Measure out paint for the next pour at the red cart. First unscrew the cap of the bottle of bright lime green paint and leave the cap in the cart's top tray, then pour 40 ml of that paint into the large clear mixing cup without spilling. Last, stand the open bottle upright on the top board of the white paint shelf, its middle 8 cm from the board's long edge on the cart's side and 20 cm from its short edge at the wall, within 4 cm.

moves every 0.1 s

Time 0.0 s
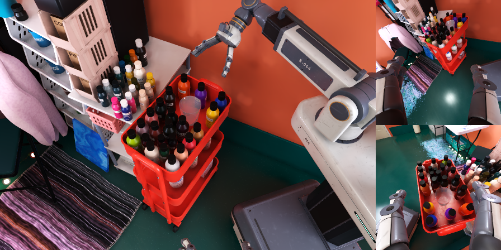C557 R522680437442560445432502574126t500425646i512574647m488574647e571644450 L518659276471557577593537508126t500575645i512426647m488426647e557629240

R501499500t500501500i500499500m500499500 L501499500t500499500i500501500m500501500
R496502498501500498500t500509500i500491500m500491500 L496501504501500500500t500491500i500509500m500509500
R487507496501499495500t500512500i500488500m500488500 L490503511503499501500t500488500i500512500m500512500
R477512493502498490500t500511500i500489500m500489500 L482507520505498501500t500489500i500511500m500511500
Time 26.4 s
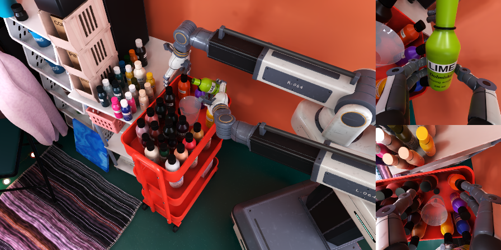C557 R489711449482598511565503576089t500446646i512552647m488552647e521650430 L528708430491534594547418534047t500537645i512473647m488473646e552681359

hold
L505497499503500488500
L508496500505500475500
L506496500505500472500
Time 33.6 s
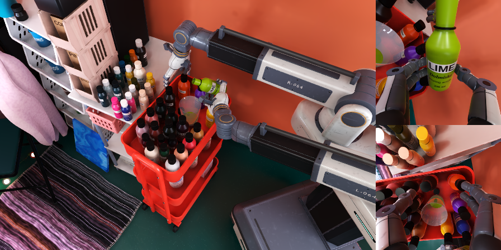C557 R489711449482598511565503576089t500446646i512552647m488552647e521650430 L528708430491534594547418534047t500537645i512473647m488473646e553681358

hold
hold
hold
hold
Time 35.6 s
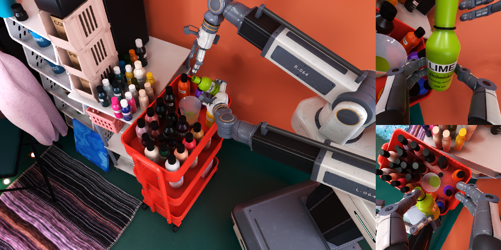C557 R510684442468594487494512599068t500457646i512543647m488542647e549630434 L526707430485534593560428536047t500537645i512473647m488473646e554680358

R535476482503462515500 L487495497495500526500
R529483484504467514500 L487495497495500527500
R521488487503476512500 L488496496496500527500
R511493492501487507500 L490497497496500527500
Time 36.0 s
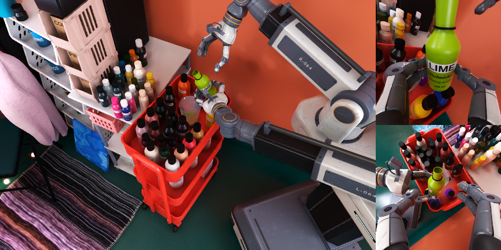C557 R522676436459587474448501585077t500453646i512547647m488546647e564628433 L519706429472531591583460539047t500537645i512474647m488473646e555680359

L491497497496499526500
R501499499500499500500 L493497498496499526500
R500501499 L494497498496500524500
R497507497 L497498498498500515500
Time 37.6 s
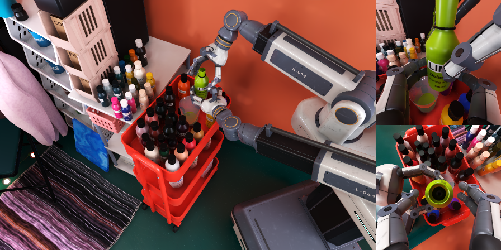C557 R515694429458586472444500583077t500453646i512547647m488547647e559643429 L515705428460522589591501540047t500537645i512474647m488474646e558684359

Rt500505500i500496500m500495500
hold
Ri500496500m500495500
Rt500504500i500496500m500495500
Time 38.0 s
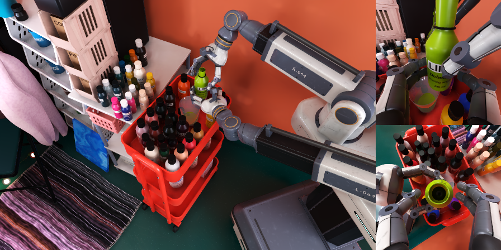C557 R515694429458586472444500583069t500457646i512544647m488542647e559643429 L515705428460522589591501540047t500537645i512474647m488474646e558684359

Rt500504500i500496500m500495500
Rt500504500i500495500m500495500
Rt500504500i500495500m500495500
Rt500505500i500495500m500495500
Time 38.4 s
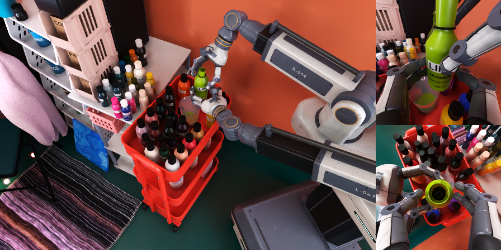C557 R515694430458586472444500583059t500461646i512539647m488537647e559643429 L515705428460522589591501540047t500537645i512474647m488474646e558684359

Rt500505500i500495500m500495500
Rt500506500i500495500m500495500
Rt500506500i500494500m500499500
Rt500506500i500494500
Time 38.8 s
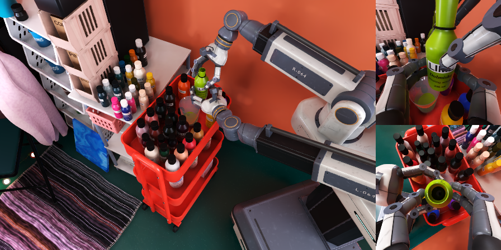C557 R515694430458586472444500583049t500467646i512533647m488534647e559643429 L515705428460522589591501540047t500537645i512474647m488473646e558684359

Rt500501499i500494499
Rt500508498m500493499
Rt500521493i500485496m500483496
Rt500532488i500476493m500475493
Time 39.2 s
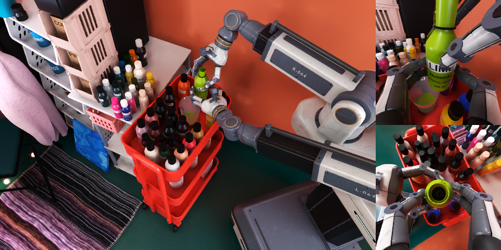C557 R515694430458586472444500583046t500469646i512531647m488533647e559643429 L515705428460522589591501540047t500537645i512474647m488474646e558684359

Rt500534486i500474492m500473492
Ri500474491m500472492
hold
hold
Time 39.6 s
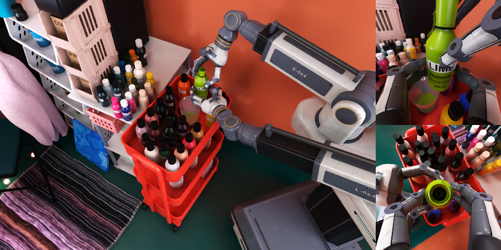C557 R515694429458586472444500583044t500470645i512530647m488533646e559643429 L515705428460522589591501540047t500537645i512474647m488473646e558684359

Ri500474492
hold
hold
hold
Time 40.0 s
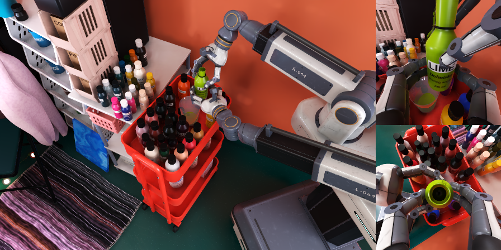C557 R515694429458586472444500583044t500470645i512530647m488533646e559643429 L515705428460522589591501540047t500537645i512474647m488473646e558684359

hold
hold
hold
hold
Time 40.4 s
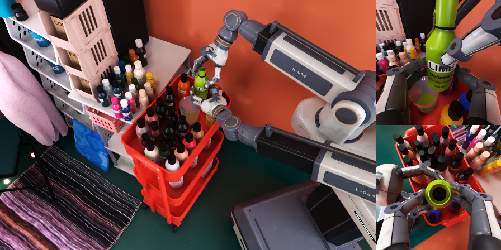C557 R515694429458586472444500583044t500470645i512530647m488533646e559643429 L515705428460522589591501540047t500537645i512474647m488473646e558684359

Lt500482496i500514496m500514496
Lt500501500i500501500m500501500
Lt500501500i500499500m500499500
Lt500502500i500497500m500497500
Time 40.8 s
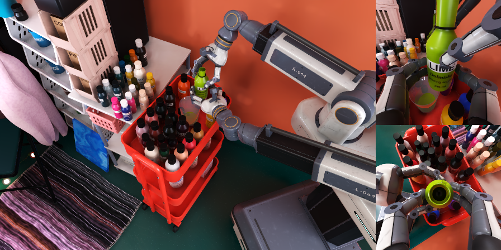C557 R515694430458586472444500583044t500470645i512530647m488533646e559643429 L515705428460522589591501540050t500540645i512472647m488472647e558684359

Lt500502500i500496500m500496500
Lt500507500i500488500m500488500
Lt500511501i500484500m500483500
Lt500506501i500487500m500487500
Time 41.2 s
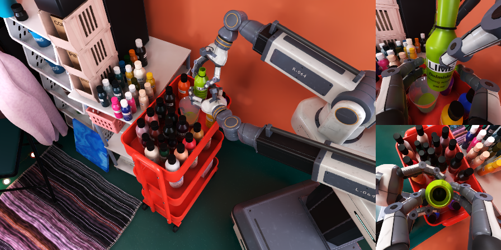C557 R515694429458586472444500583044t500470645i512530647m488533646e559643429 L515705428460522589591501540067t500546645i512462647m488462647e558684359

Lt500501500
Lt500497500
L502497496
L505495489
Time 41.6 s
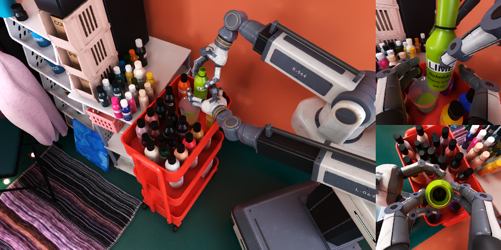C557 R515694430458586472444500583044t500470645i512530647m488533646e559643429 L515705427460522589591501540074t500547646i512455647m488455647e558684358

L509491481
L513488473
R498498504500503500500 L515486468
R493498511500507500500 L516485465
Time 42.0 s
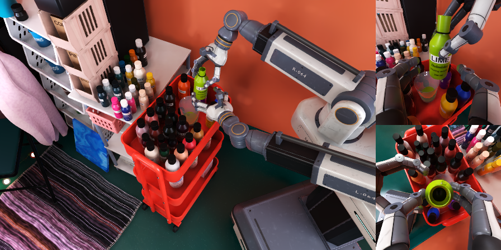C557 R515694430458586473446500584044t500470645i512530647m488533646e559643430 L520700417460522589591501541074t500546646i512455647m488455647e564680349

R487498520500511500500 L515485468
R481498529500515500500 L512487475
R477498535500519500500 L508491484
R475499538500521500500 L504495493
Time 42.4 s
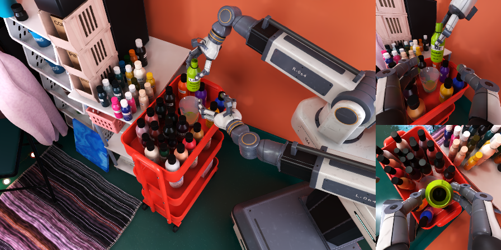C557 R507695443453587482465501594044t500470645i512530647m488533646e554643436 L525696406460522589591501540074t500546646i512455647m488455647e570675339

R475499539501521500500
R474498540501522500500
R474497539500522501500
R474498539500522501500
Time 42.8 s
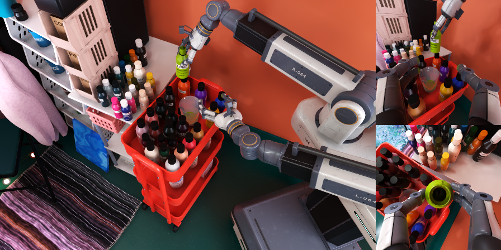C557 R495695461450587498497501600044t500470645i512530647m488533646e544642445 L525695406460522589591501540074t500546646i512455647m488455647e570675339

R474498539501522500500
R473498538501522500500
R473498538501522500500
R474498539500521501500
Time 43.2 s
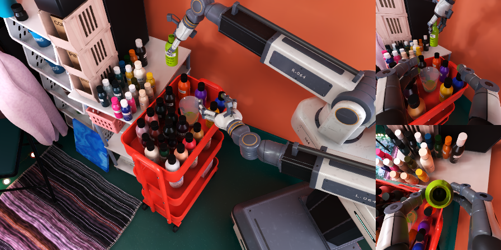C557 R483695479453587514529500596044t500470645i512530647m488533646e531642453 L525695406460522589591501540074t500546646i512455647m488455647e570675339

R474498539500521501500
R474498539501522500500
R476506535501520500500
R481520527501515500500
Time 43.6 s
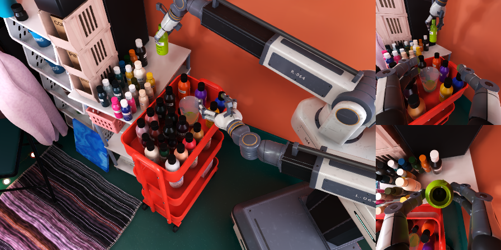C557 R472697496459587528557500582044t500470645i512530647m488533646e516643462 L525695406460522589591501540074t500546646i512455647m488455647e570675339

R488533517501510500500
R495542507
R500544501
R502542499
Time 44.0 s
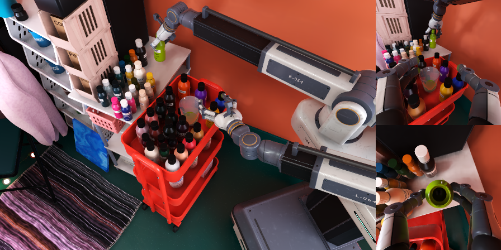C557 R469714501462587532564500577044t500470645i512530646m488533646e511658465 L525695406460522589591501540074t500546646i512455647m488455647e570675338

R502534498
R501525499
R501517499
R501512499
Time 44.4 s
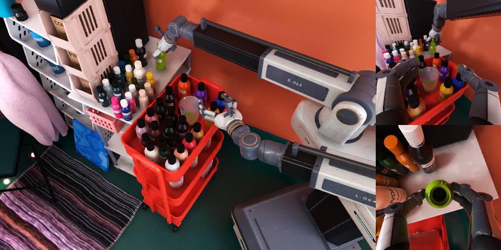C557 R469727501462587532564500577044t500470645i512530646m488533646e511670465 L525695406460522589591501540074t500546646i512455647m488455647e570675338

R501507499
hold
hold
hold
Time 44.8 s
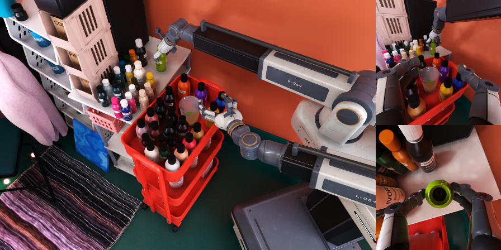C557 R469729501462586532564499577044t500470645i512530646m488533646e511671465 L525695406460522589591501540074t500546646i512455647m488455647e570675339

hold
hold
hold
Rt500517496i500486497m500485497
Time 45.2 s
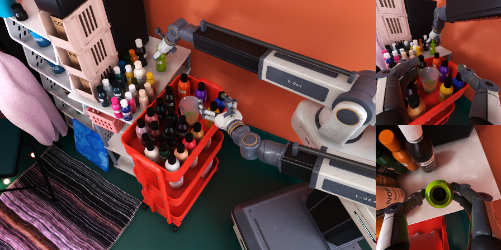C557 R469729501462586532564499577044t500470645i512530646m488533646e511671465 L525695406460522589591501540074t500546646i512455647m488455647e570675339

Rt500501500i500499500m500499500
Rt500499500i500501500m500501500
Rt500498500i500503500m500503500
R501500499t500497500i500504500m500504500
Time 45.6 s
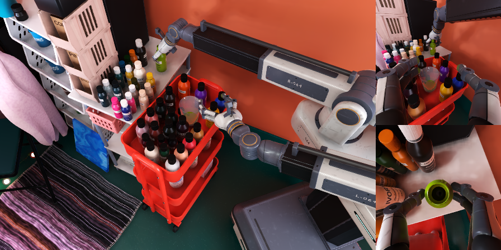C557 R469729501462587532564500577049t500467645i512532647m488535646e511671465 L525695406460522589591501540074t500546646i512455647m488455647e570675339

Rt500492500i500508500m500508500
Rt500485500i500513500m500512500
Rt500488500m500508500
Rt500493500
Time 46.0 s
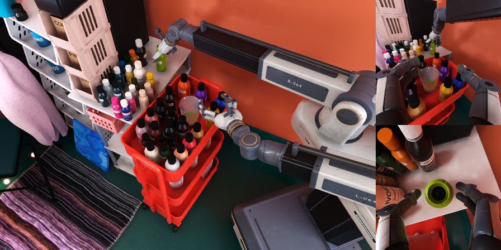C557 R469730501462587532564500577072t500455646i512544647m488545647e511672465 L525695406460522589591501540074t500546646i512455647m488455647e570675339

hold
R502494498i500501500m500501500
R505488496
R508479494
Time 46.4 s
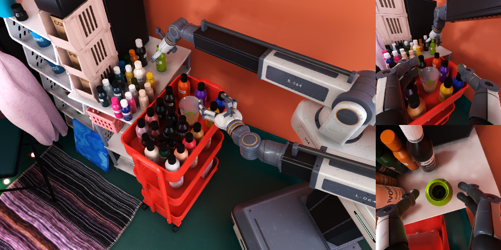C557 R470728500462587532564500577076t500453646i512546647m488546647e512670464 L525695406460522589591501540074t500546646i512455647m488455647e570675339

R511470491
R512464490
R512459490
R511457491
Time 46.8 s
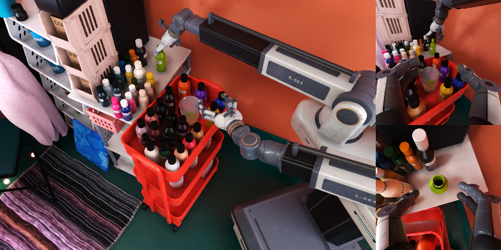C557 R474713496462587532564500577076t500453646i512546647m488546647e517657460 L525695406460522589591501540074t500546646i512455647m488455647e570675338

R509457492
R508457493
R509457493
R508461494
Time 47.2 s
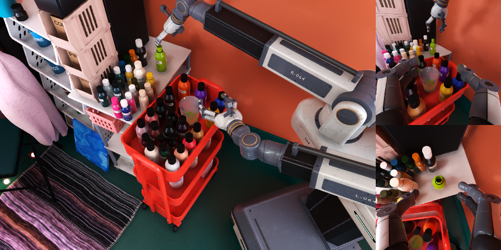C557 R478695493462587532564500577076t500453646i512546647m488546647e521642457 L525695406460522589591501540074t500546646i512455647m488455647e570675339

R506468495
R504479496
R503490498
R501496499
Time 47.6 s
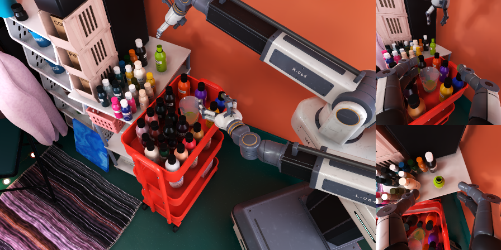C557 R479686492462587532564500577076t500453646i512546647m488546647e522635456 L525695406460522589591501540074t500546646i512455647m488455647e570675339

hold
hold
hold
hold
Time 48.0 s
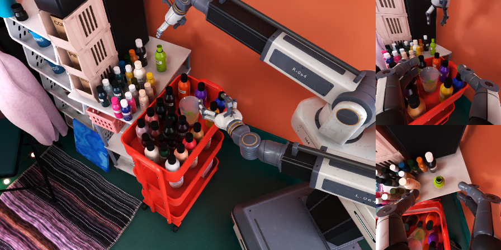C557 R479686492462587532564500577076t500453646i512546647m488546647e522634456 L525695406460522589591501540074t500546646i512455647m488455647e570675339

hold
hold
hold
hold
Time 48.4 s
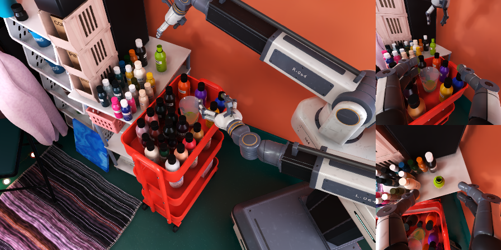C557 R479686492462587532564500577076t500453646i512546647m488546647e522634456 L525695406460522589591501540074t500546646i512455647m488455647e570675339

hold
hold
hold
hold
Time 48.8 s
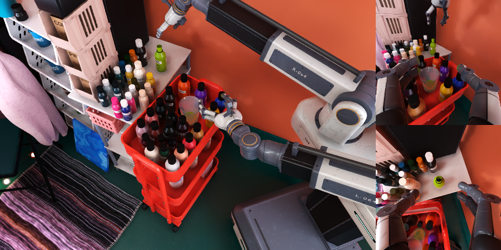C557 R479686492462587532564500577076t500453646i512546647m488546647e522635456 L525695406460522589591501540074t500546646i512455647m488455647e570675339

hold
hold
hold
hold
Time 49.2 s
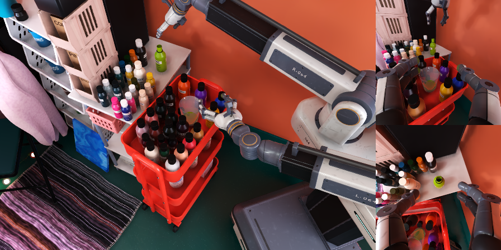C557 R479686492462587532564500577076t500453646i512546647m488546647e522635456 L525695406460522589591501540074t500546646i512455647m488455647e570675339

done
